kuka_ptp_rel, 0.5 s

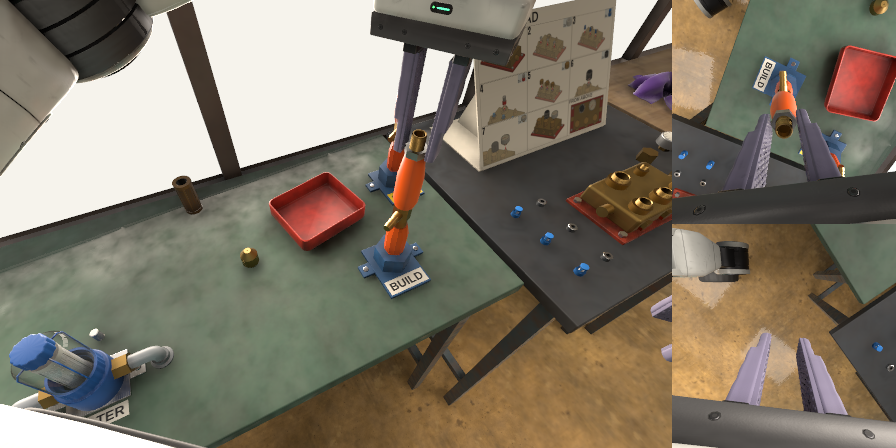R joints 146 61 -127 130 -63 86 157, 320 -257 219, 0 0 -100, 99 -14 0, 30. L joints 103 4 -80 67 98 -105 -134, 492 -12 256, 0 0 -100, 33 95 0, 29. Torso joints 298. Base. Head 12 50. Camera 145 16 503, 63 13 -77, 21 -98 0

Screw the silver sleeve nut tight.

L: PTP_REL {A1 0.01, A2 -0.03, A3 -0.02, A4 -0.07, A5 -0.03, A6 0.01, A7 -0.13}
L: GRIP(41.8)
